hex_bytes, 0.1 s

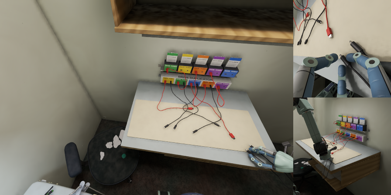R 585 707 198, -51 64 57, 43 76 -48, 22, tips 0 -19 146, 16 10 146, -17 9 146. Base. Head 8 50. Camera 1554, 0 77 64, 100 0 0

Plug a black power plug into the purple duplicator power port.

801817816800800800D75800800800800800800800800800800800800800800
